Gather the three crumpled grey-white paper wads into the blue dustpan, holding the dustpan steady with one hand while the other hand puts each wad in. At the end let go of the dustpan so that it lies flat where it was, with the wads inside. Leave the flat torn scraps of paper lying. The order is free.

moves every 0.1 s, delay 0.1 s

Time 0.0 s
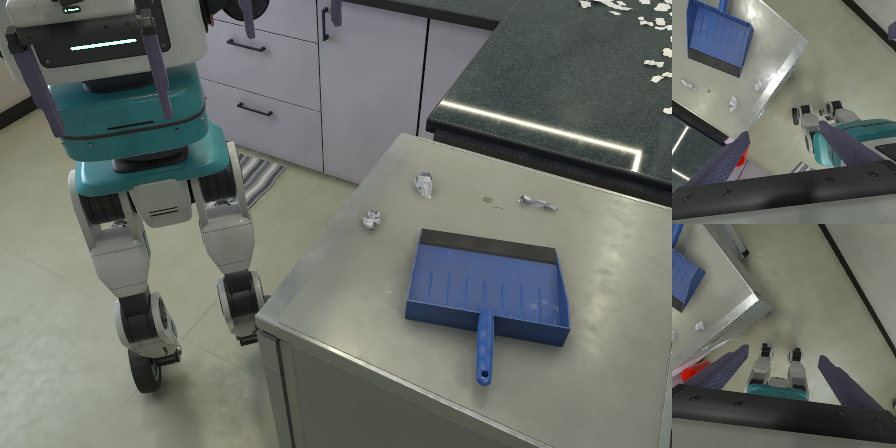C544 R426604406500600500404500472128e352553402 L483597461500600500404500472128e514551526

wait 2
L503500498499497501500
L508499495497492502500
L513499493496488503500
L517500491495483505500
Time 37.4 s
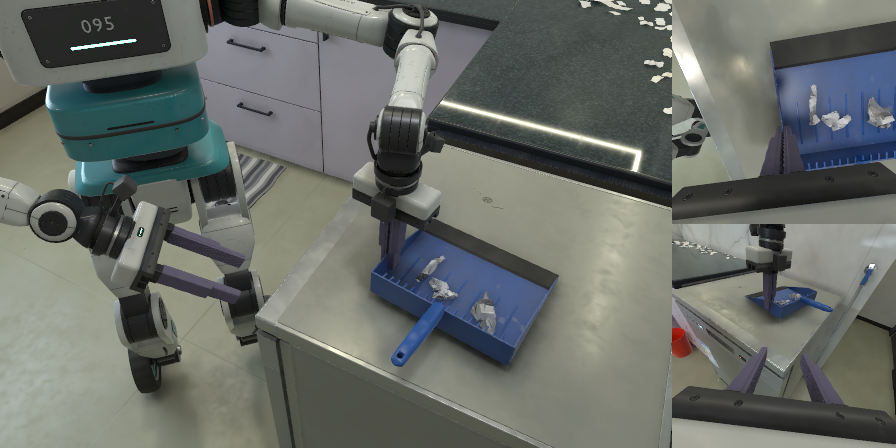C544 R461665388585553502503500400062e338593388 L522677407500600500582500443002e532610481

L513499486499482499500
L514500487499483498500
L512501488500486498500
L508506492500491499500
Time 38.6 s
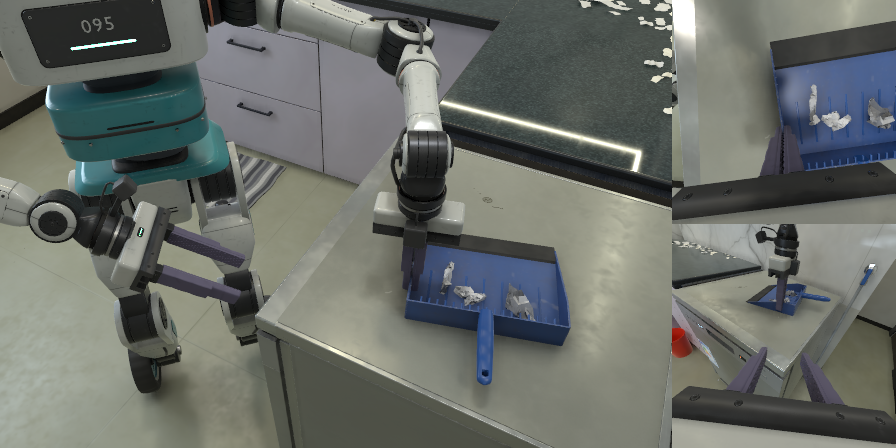C544 R461665389585553502503500400062e338593388 L529681398500600500597500477002e529613474

hold
hold
hold
hold
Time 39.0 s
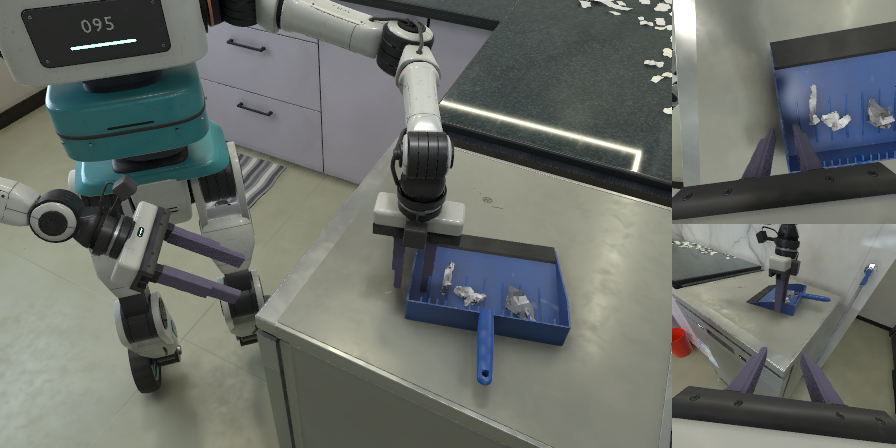C544 R461665389585553502503500400062e338593388 L529681398500600501597500477034e529613473

L500499500
L500490500
L500478500
L500464501
L498454503
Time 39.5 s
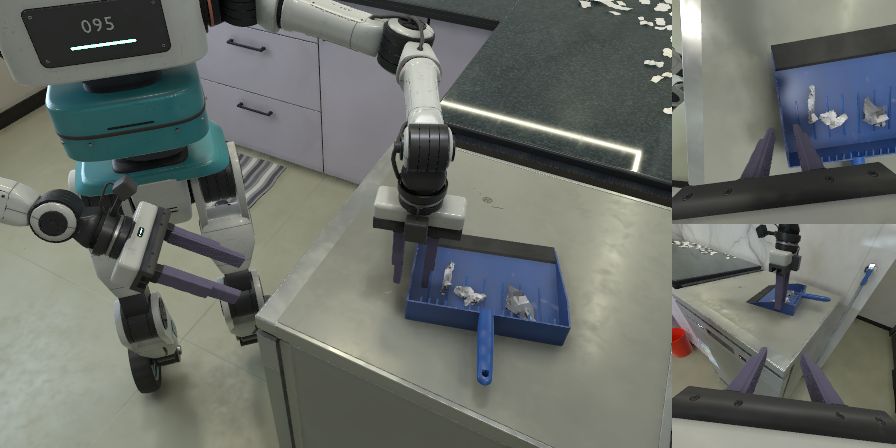C544 R461665389585553502503500400062e338593388 L529676398500600501597500477034e529611473

L493451510
L487454518
L482460524
L481466526
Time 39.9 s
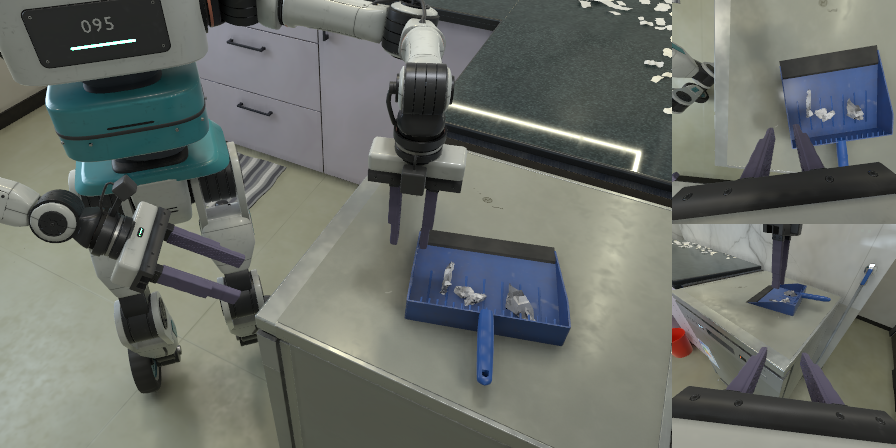C544 R461665389585553502503500400062e338593388 L526656403500600500597500477034e531605476

L484475522
L489483516
L494492508
L498498502
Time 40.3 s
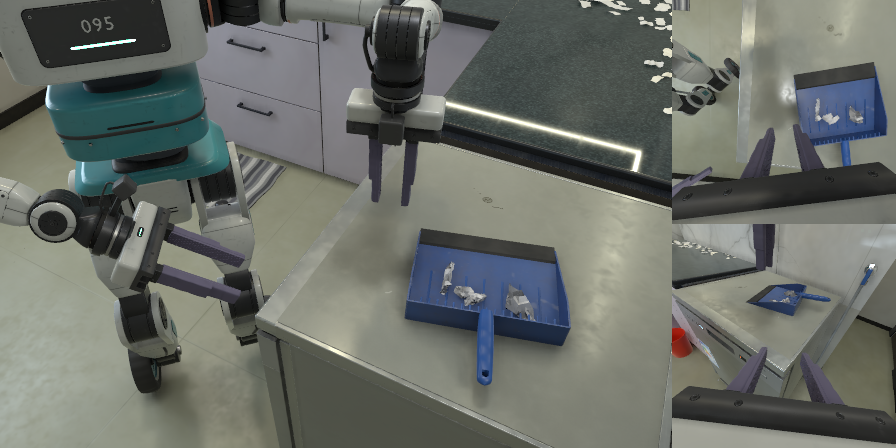C544 R461665389585553502503500400062e338593388 L520644412501600500597499477034e533601482

hold
hold
hold
hold
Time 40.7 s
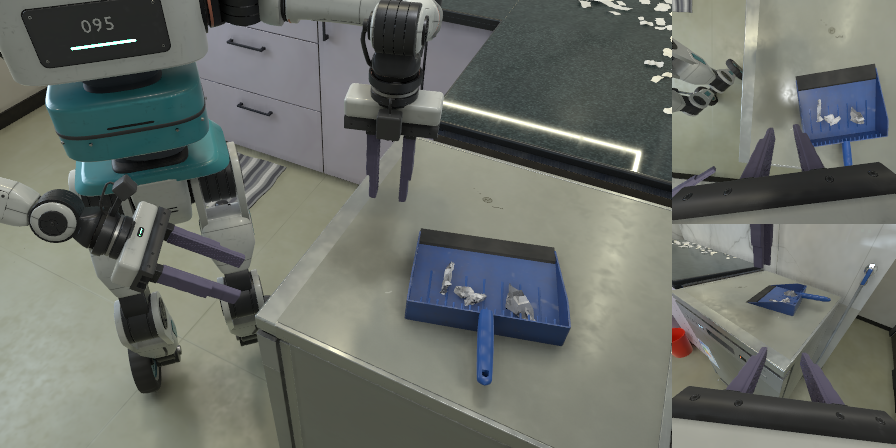C544 R461665389585553502503500400062e338593388 L519643413500600501597500477034e533601482

hold
hold
hold
hold
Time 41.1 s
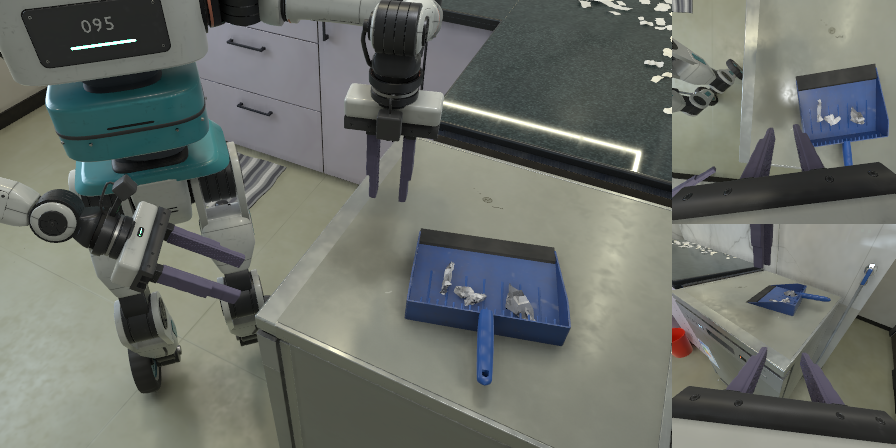C544 R461665389585553502503500400062e338593388 L519644413500600501597500477034e533601482

hold
hold
hold
hold
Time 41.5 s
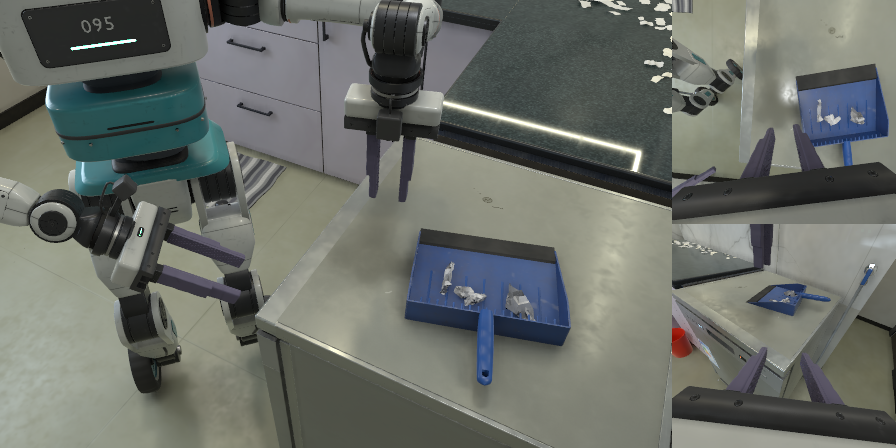C544 R461665389585553502503500400062e338593388 L519644413500600501597500477034e533601482

done
